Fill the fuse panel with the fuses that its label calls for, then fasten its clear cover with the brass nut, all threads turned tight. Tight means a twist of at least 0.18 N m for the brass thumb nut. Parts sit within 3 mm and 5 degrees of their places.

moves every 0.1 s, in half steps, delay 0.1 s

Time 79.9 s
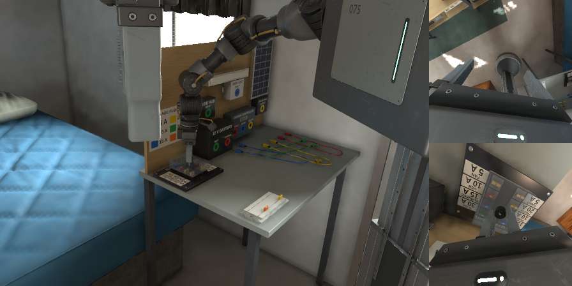C522 R481648562500600500501500400023e523533567 L484522322500600500474500597110e547447314

R500512500
hold
hold
R502500499
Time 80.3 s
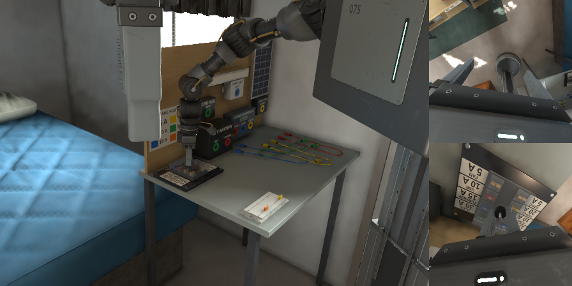C522 R481651562500600500501500400023e522535566 L484522322500600500474500597110e547447314

hold
hold
hold
R500500500502500499521
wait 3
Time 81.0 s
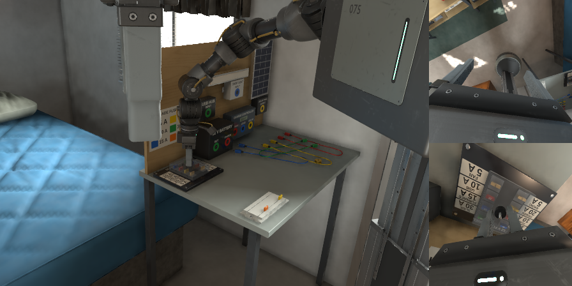C522 R481651562500600501501501400043e522535566 L484522322500600500474500597110e547447314

hold
hold
R501484502
R503454501
R523438507
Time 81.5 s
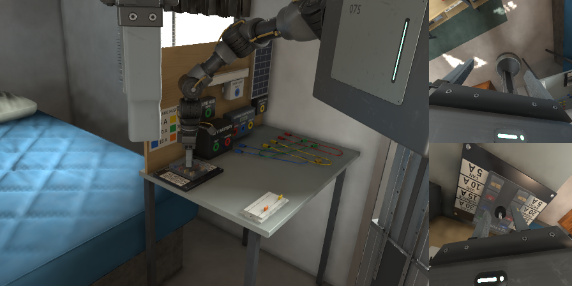C522 R481648562500600501501501400044e523532567 L484522322500600500474500597110e547447314

R555440513498498501500
R586460523498492501500
R602484527500484500500
R607500529499478498500
